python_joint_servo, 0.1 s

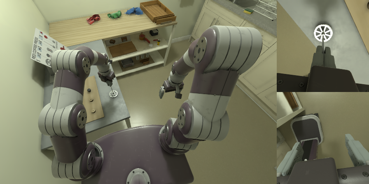R joints 19 0 25 126 0 29 -19, 310 -274 205, 0 0 -100, 0 -100 0, 94. L joints -14 38 19 79 0 45 158, 510 80 150, -1 0 -100, 58 81 0, 5. Torso joints 787. Base. Camera 9 -16 798, 51 -11 -85, -22 -98 0
right.servo_j([0.330, 0.004, 0.433, 2.192, 0.001, 0.514, -0.331])
right.gripper.move(0.094)
left.servo_j([-0.238, 0.659, 0.332, 1.376, 0.001, 0.784, 2.754])
left.gripper.move(0.005)
torso.move(0.787)
base.move(0.000, 0.000, 0.000)

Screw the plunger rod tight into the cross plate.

left.servo_j([-0.237, 0.652, 0.337, 1.383, 0.004, 0.770, 2.809])
left.gripper.move(0.000)
